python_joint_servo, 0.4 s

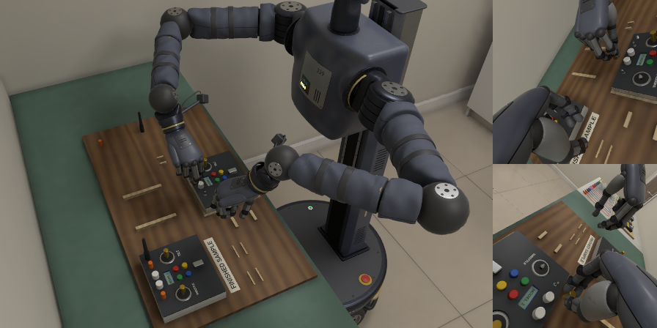R joints 90 28 -98 95 113 -49 -39, 485 22 97, 0 5 -100, -10 99 5, 2, tips 15 37 124, 24 53 125, 6 55 125, -10 42 56, -22 42 51. L joints 103 72 -104 128 77 -52 25, 456 213 139, 1 0 -100, -81 59 0, 23, tips 15 -28 125, 23 -66 126, 7 -66 125, -10 -40 66, -22 -39 60. Torso joints 629. Base. Camera 764 894 1018, -32 -64 -69, -90 44 1
right.servo_j([1.574, 0.493, -1.704, 1.657, 1.979, -0.854, -0.686])
right.gripper.move(0.002)
right.move_thumb(0.015, 0.037, 0.124)
right.move_index(0.024, 0.053, 0.125)
right.move_middle(0.006, 0.055, 0.125)
right.move_ring(-0.010, 0.042, 0.056)
right.move_little(-0.022, 0.042, 0.051)
left.servo_j([1.802, 1.253, -1.814, 2.238, 1.348, -0.906, 0.437])
left.gripper.move(0.023)
left.move_thumb(0.015, -0.028, 0.125)
left.move_index(0.023, -0.066, 0.126)
left.move_middle(0.007, -0.066, 0.125)
left.move_ring(-0.010, -0.040, 0.066)
left.move_little(-0.022, -0.039, 0.060)
torso.move(0.629)
base.move(0.000, 0.000, 0.000)

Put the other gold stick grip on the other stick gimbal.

right.servo_j([1.518, 0.310, -1.608, 1.517, 2.171, -1.214, -1.212])
right.gripper.move(0.000)
right.move_thumb(0.016, 0.048, 0.120)
right.move_index(0.023, 0.048, 0.123)
right.move_middle(0.006, 0.050, 0.123)
right.move_little(-0.021, 0.042, 0.052)
left.servo_j([1.803, 1.252, -1.814, 2.237, 1.350, -0.907, 0.437])
left.move_middle(0.007, -0.067, 0.125)
left.move_little(-0.021, -0.039, 0.060)
